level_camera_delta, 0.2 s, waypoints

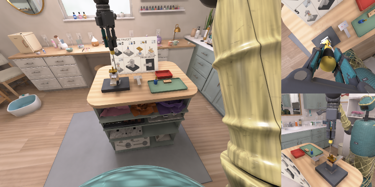R -179 161 635, 1 100 -1, 72 -1 -69, 31. Base. Camera 463, -1 65 76, 100 2 0

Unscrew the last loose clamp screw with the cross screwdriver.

R500501499500444501469 B500500500
